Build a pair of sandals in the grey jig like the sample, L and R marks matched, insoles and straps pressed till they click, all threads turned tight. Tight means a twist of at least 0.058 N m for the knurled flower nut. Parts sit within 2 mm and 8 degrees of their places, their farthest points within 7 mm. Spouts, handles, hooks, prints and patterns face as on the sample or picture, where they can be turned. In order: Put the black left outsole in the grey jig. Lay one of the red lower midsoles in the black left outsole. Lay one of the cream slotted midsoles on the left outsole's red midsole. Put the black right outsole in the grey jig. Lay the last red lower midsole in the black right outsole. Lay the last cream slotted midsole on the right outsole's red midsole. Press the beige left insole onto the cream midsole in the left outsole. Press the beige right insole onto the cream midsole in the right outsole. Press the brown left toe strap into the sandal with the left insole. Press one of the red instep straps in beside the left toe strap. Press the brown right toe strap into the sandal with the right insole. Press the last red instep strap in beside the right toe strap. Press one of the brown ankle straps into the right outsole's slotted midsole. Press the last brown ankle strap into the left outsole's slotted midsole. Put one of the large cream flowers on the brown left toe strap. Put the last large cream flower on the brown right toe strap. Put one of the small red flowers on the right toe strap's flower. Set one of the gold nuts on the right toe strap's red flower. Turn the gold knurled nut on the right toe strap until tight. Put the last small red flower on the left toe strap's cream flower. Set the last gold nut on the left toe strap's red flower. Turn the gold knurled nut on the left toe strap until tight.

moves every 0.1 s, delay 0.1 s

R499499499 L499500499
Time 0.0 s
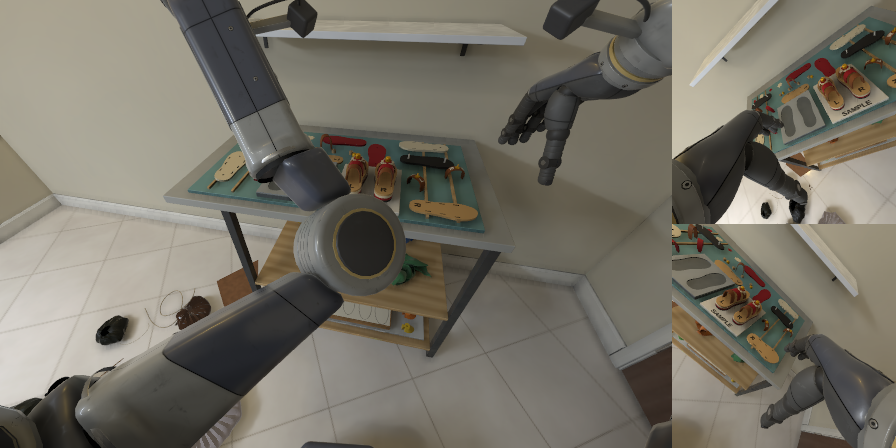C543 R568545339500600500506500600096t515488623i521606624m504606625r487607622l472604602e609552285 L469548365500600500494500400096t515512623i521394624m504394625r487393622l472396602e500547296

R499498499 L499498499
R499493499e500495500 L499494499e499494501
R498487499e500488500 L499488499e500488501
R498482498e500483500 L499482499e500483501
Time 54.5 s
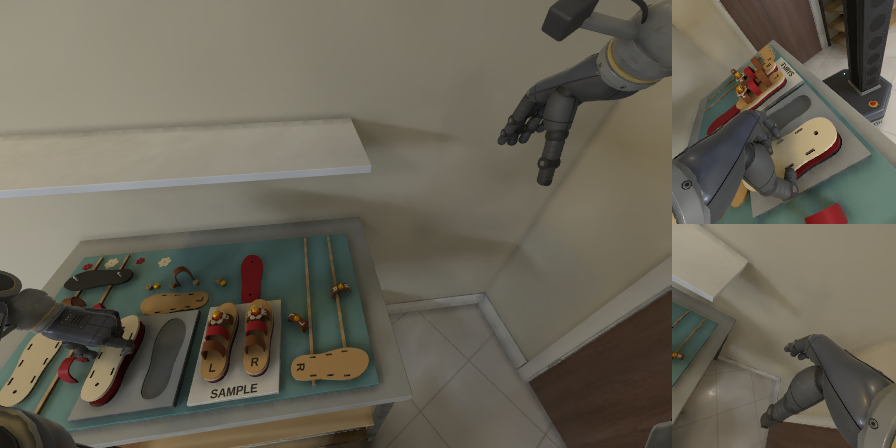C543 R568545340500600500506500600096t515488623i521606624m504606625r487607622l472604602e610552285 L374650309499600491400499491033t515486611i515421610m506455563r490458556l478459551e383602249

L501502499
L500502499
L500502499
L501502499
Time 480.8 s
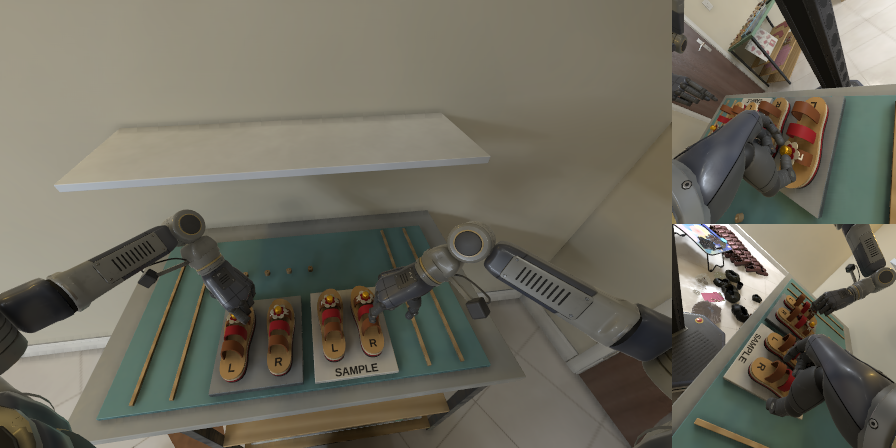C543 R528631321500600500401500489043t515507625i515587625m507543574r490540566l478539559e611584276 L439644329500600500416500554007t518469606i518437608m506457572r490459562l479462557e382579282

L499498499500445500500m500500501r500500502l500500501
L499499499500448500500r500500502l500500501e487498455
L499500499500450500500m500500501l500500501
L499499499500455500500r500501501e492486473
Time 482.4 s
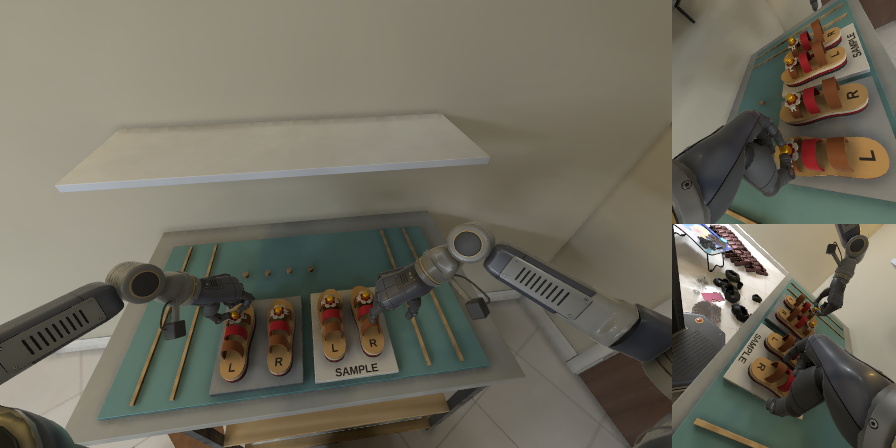C543 R528631321500600501401500489043t515507625i515587625m507543574r490540566l478539559e611584277 L438644330499600499414498450003t518466606i518440607m506457570r490460562l479460556e373577256

L503500499501555500500t501497499i501504498m500500497r500500497l500500498
L502500498501556500500i501505498m500500497l500499498e517498551
L502499497500556500500t500495498m500500497r500499498l500499498
L501499497500550500500t500497499i500503499m500500499l500500499e522491547
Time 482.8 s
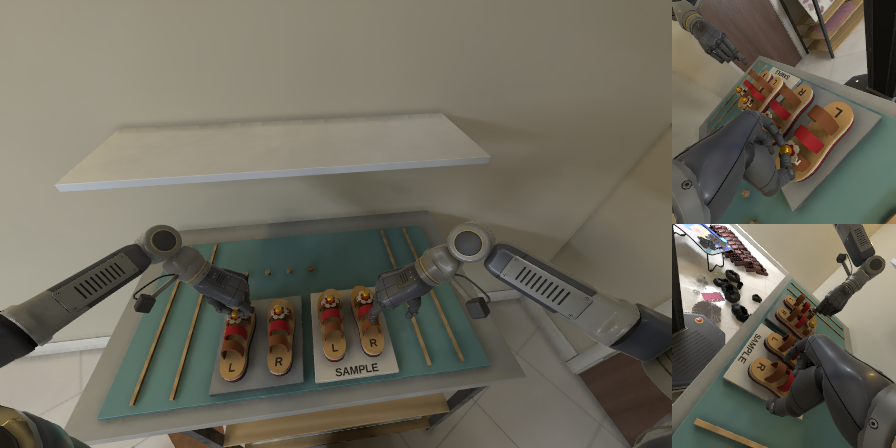C543 R528631321500600501401500489043t515507625i515587625m507543574r490540566l478539559e611584276 L439644330500600500404500527003t518466606i519440608m507457566r490460559l479460553e379581274

L501500497500536500500t500499500i500501500m500500501r500500501l500501501
L500499498500518500500t500501500i500499500m500500502
L499499498500499500500t500503500i500497499
L499500499500480501500
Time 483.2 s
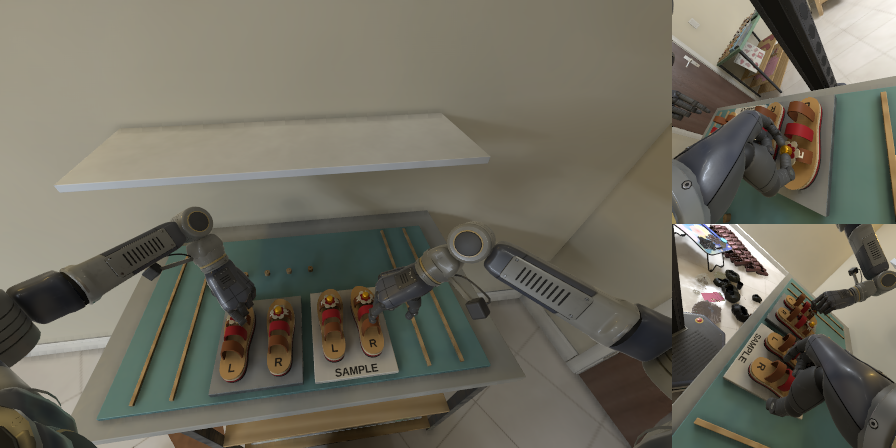C543 R528631321500600500401500489043t515507625i515587625m507543574r490540566l478539559e611584276 L439644329500600500431500573004t518467606i518440608m507457566r491460559l478460553e386578287

L499500499500461501500t500501500i500499500e484507469
L499500500500449500500m500500502r500500501l500500501e479506455
L498499500501445500500m500500505r500500502l500500503
L498499499501446500500m500500506e484503450
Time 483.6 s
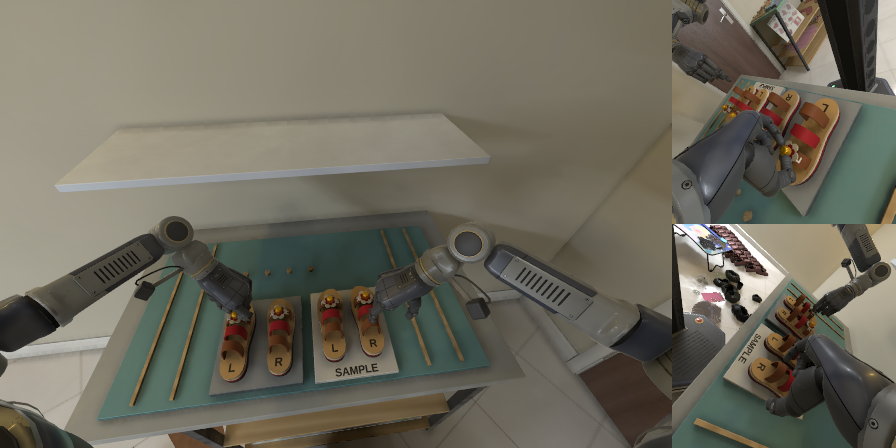C543 R528631321500600501401500489043t515507625i515587625m507543574r490540566l478539559e611584276 L439644330499600500405499531007t518469606i518437608m507457567r491460560l478460554e380581275

L499499499501448499500r500500502l500500503
L499499499500451500500r500500502e491492465
L500499499500456500500i499499500m500500501
L500499499500461500500r500500502l501500501e497498480
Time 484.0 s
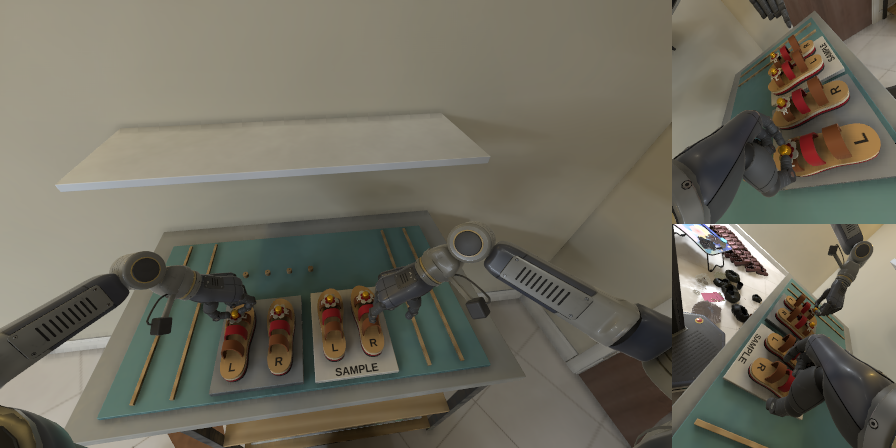C543 R528631321500600501401500489043t515507625i515587625m507543574r490540566l478539559e611584277 L438644330499600499411499455007t518469606i518437608m507457573r491460562l478460557e374580256

L500499499500464499500t500496500i500505500m500500501r500500503l501501502
L500499499501470499500t500495500
L500499499501479500500t500497500i501505499l500500501
L500499500500495500500t500500499i500501498
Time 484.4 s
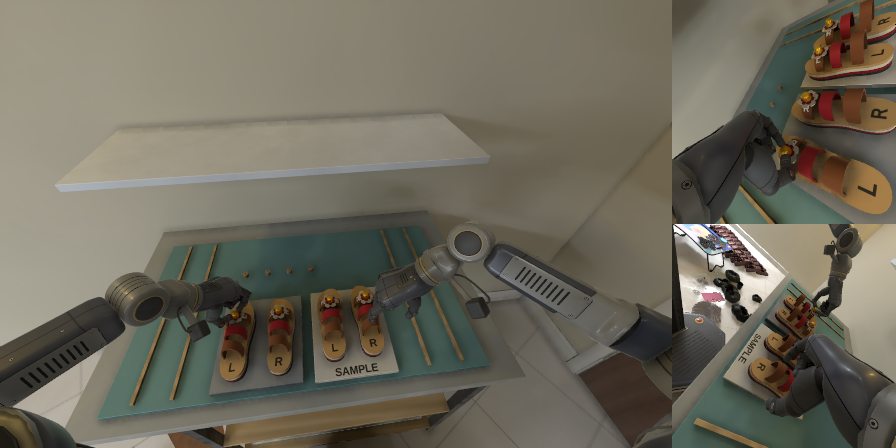C543 R528631321500600501401500489043t515507625i515587625m507543574r490540566l478539559e611584277 L438644330500600500445500416004t517467606i518440609m507457574r491460565l479461559e374582249

L500500500500512500500t501497498i501503497m500500498r499500498l500499498
L500500500500526501500t501494497i501505497m500500497r500500497
L501500500500533501500m500500497r500500497l501500497
L501499500500538500500i501506498m500500497r500500497l501499498
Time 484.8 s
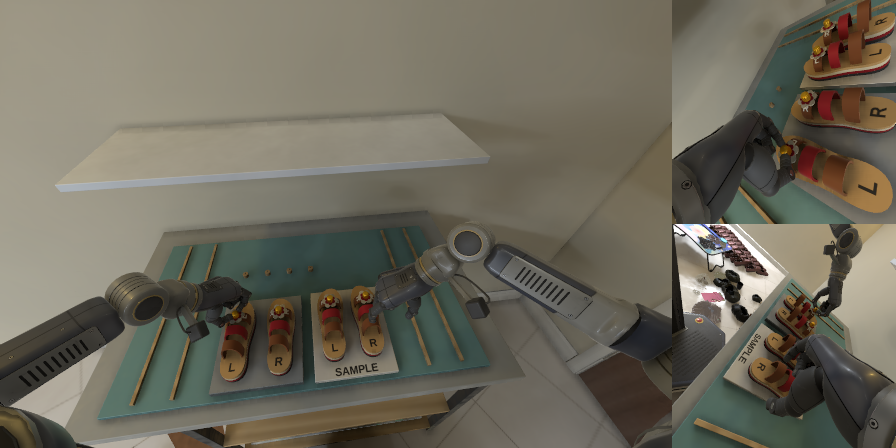C543 R528631321500600501401500489043t515507625i515587625m507543574r490540566l478539559e611584277 L438644330499600499435499424003t518467606i518440607m507457572r490460564l479460558e373578251

L501499499500543499500m500500497r500500497l501499498
L502499499500540499500m500500497r500500497l500500498
L502500499500530499500m500500497r500500497l500500498
L501500499501518500500m500500497l500500498
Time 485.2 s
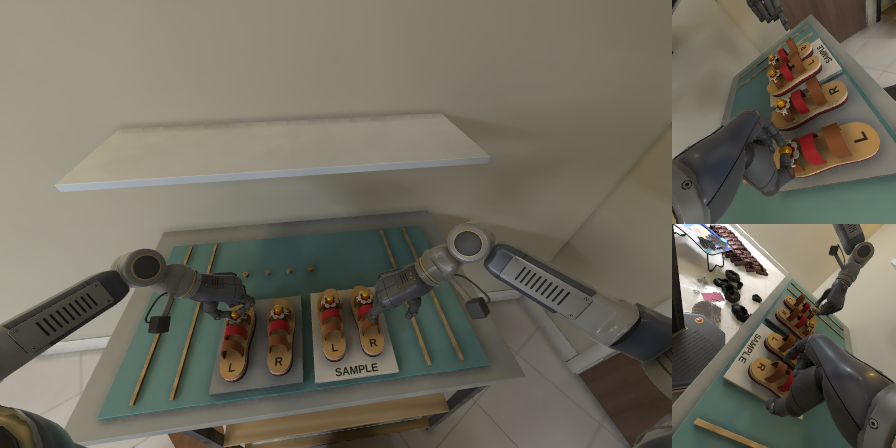C543 R528631321500600501401500489043t515507625i515587625m507543574r490540566l478539559e611584277 L438644330500600499404499472003t518466606i518440608m507457568r490460560l479460555e374579260

Lt500498499i500503498m500500497r500499498l500499498
Li500502499m500499498
L500500499500500500500m500499500r499498500
Lm500500502l500500501
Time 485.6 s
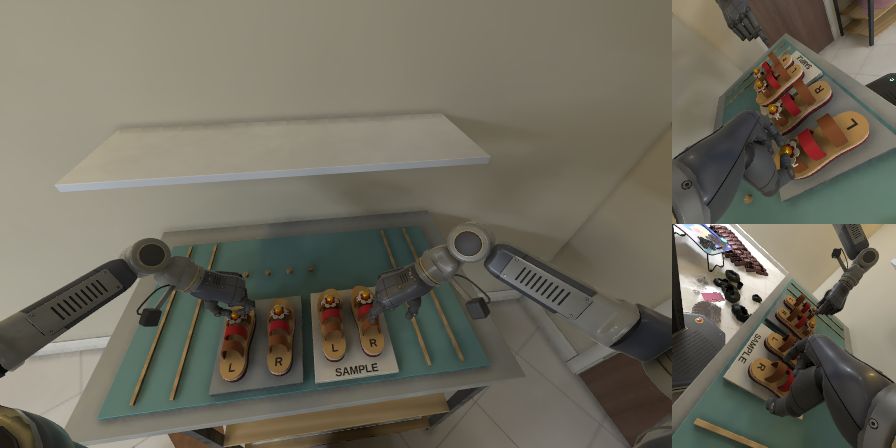C543 R528631321500600501401500489043t515507625i515587625m507543574r490540566l478539559e611584277 L438644330500600500401500487003t518466606i518440608m507456565r490459558l479459553e375581264

L501500499
hold
hold
L501500498
hold
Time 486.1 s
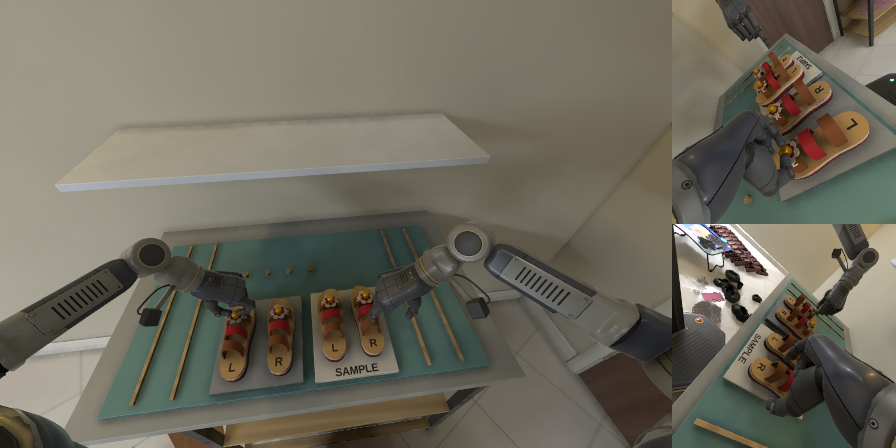C543 R528631321500600501401500489043t515507625i515587625m507543574r490540566l478539559e611584277 L439644330500600500401500487003t518466606i518440608m507456566r490458559l478459554e376581264

Li501503499r500500501
Lt501497499i501504498
Li501505498m500499499r500500499l501500499
Lt501494497i501506497m500500501r500500501l500500501
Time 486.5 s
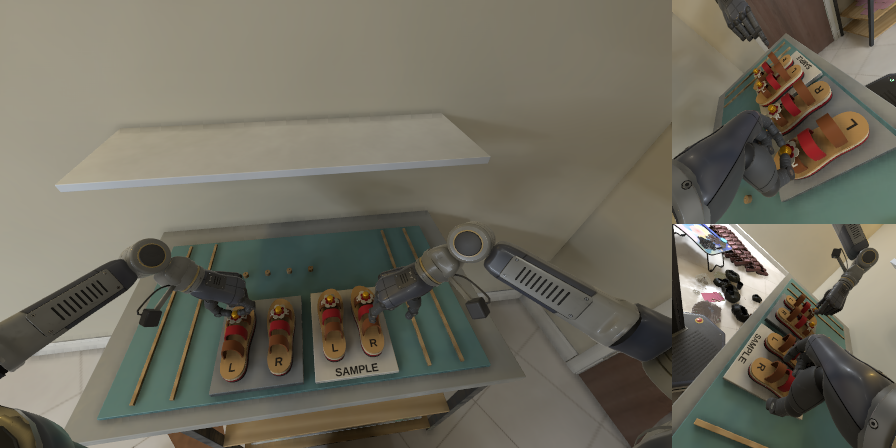C543 R528631321500600500401500489043t515507625i515587625m507543574r490540566l478539559e611584277 L439644330500600500401500487003t517466606i518440608m507456566r490458559l478459554e376581264

Lt500499499i500498500m500500502r500500502
Lt500502500i500495500m500501503r500500503l500500502
Lm500500503l500500502
Lt501502500m500500503r500500502l501501502
Li499499500r500500502
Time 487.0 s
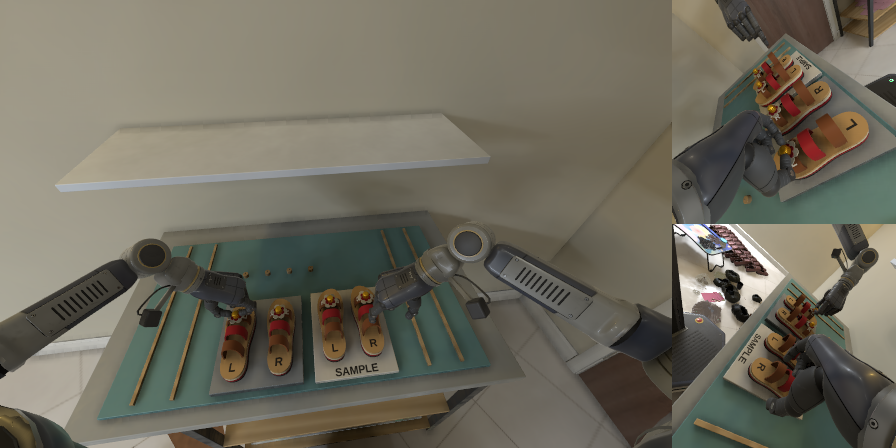C543 R528631321500600501401500489043t515507625i515587625m507543574r490540566l478539559e611584277 L439644330500600500401500487007t518468606i518436608m507457569r490458561l478459555e376581264

Lm500500502l500500502
Lt501499500i500502500r500500502
Lt501495499i501506499l500500501
Lt500492498i501510498m500500501
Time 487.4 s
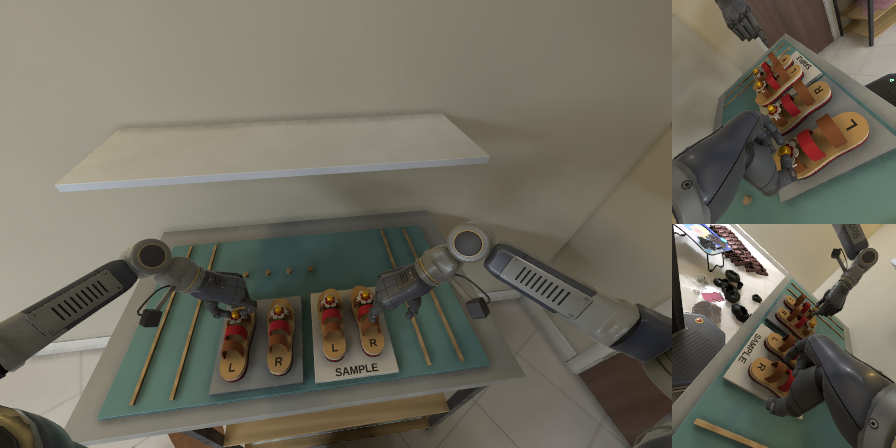C543 R528631321500600501401500489043t515507625i515587625m507543574r490540566l478539559e611584277 L439644330500600500401500487007t519468605i518437608m507456572r490458564l478459558e376581264

Lt498492497i501510497
hold
Lt498493497i502508496r500500501l501500501
Lt498492497m500499501
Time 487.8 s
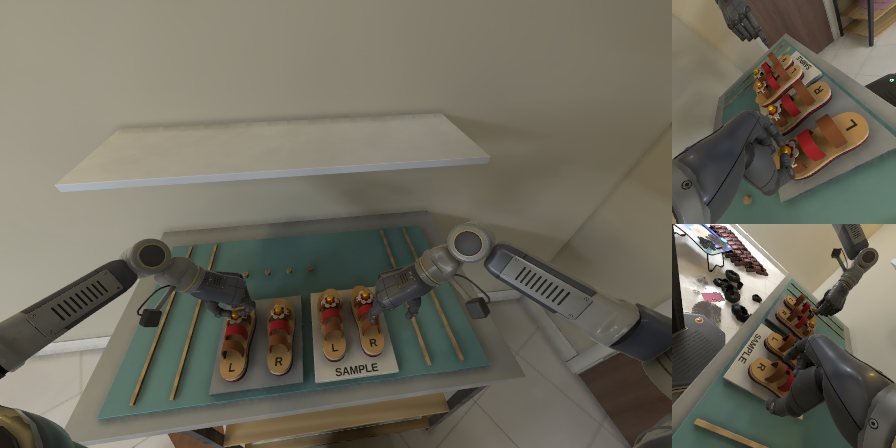C543 R528631321500600501401500489043t515507625i515587625m507543574r490540566l478539559e611584277 L439644330500600500401500487003t517466605i518440608m507457572r490458565l478460558e376581264

Lt498492497i503508496
Lt497491497i503509496
Li503509496
Lt498490497i501510496
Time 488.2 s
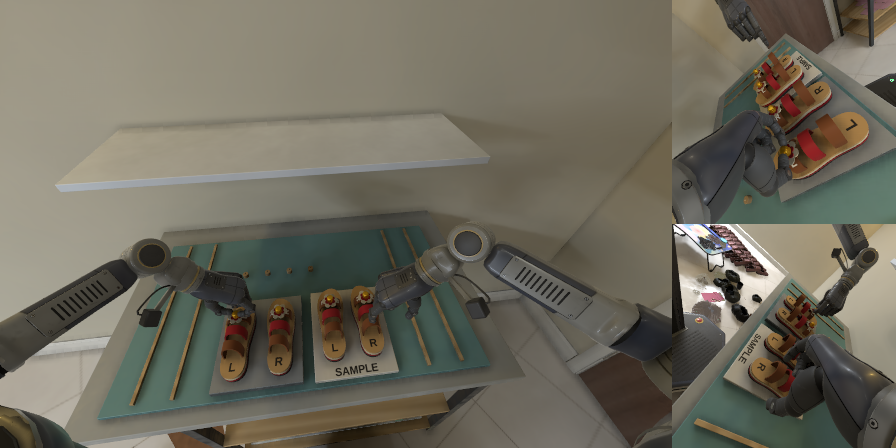C543 R528631321500600501401500489043t515507625i515587625m507543574r490540566l478539559e611584277 L439644330500600500401500487002t513465606i522440608m507456573r490458565l479460559e376581264

Li500510496
Lt497498500i502502500
Lt497501500i503500500
Lt496502500i503497500
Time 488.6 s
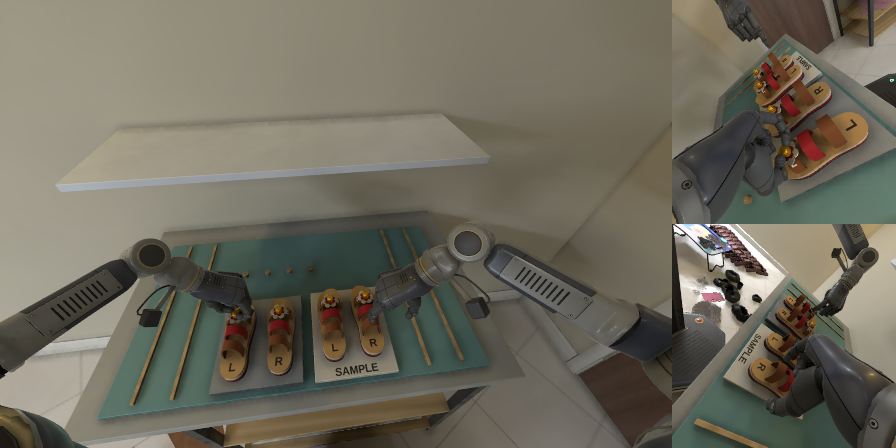C543 R528631321500600501401500489043t515507625i515587625m507543574r490540566l478539559e611584277 L439644330500600500401500487000t509463606i527443608m507456573r490458565l479460559e376581264

Lt499503500i502496500
Lt503503499i497495499
Lt509503499i492495499
Lt511503500i490497500
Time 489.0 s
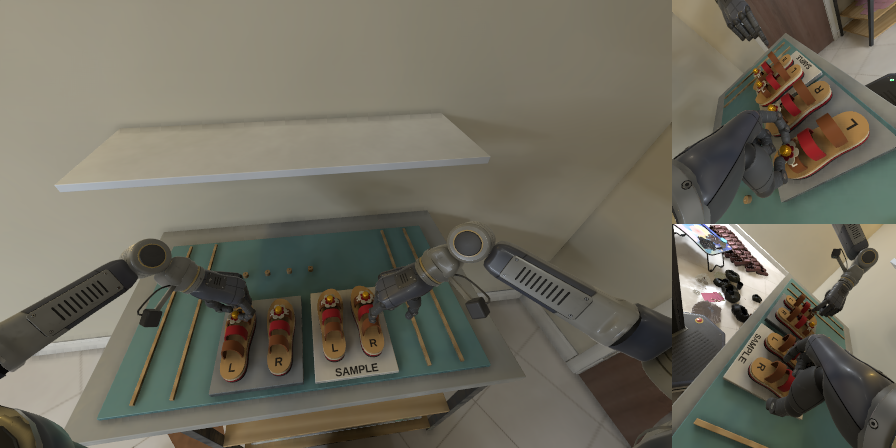C543 R528631321500600500401500489043t515507625i515587625m507543574r490540566l478539559e611584277 L439644330500600500401500487005t509467605i527438608m507456573r490458565l479460559e376581264

Lt509501500i493500500
Lt504498499i497504499
Lt501493498i500509498
Lt500491498i501510497
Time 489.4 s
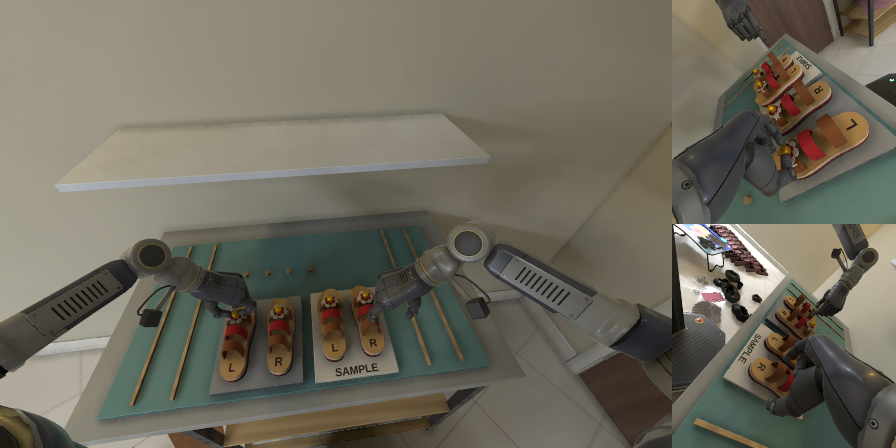C543 R528631321500600501401500489043t515507625i515587625m507543574r490540566l478539559e611584277 L439644330500600500401500487005t519467605i518438607m507456573r490458565l479460559e376581264

Lt498492498
Li502508497
Lt498492497
Lt498492497i503509496
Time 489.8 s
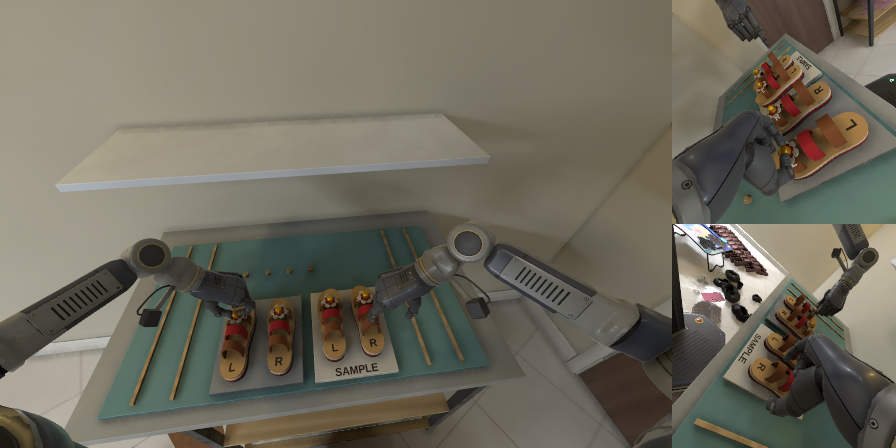C543 R528631321500600501401500489043t515507625i515587625m507543574r490540566l478539559e611584277 L439644330500600500401500487003t517466606i519440608m507456573r490458565l479460559e376581264

Lt498492497
Lt498491497i503509496
Lt498490497
Li501509496
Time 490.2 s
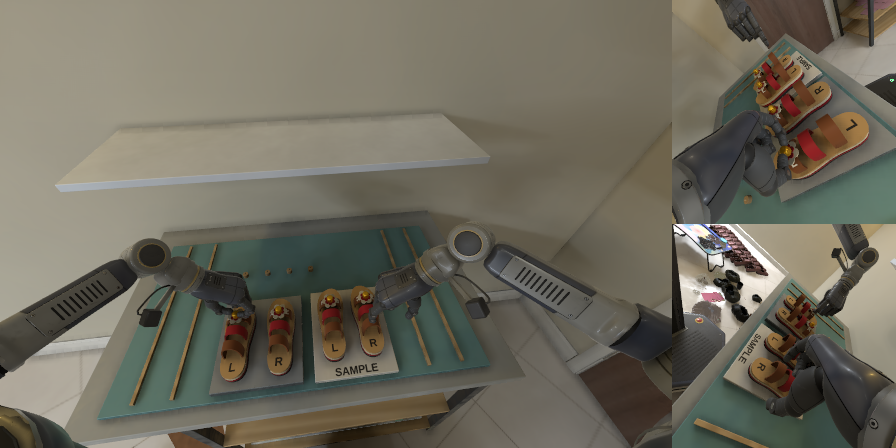C543 R528631321500600501401500489043t515507625i515587625m507543574r490540566l478539559e611584277 L439644330500600500401500487001t513465606i524441608m507456573r490458565l479460559e376581264

hold
Lt497500500i502501500
Lt496502500i503498500
Lt496503500i503497500
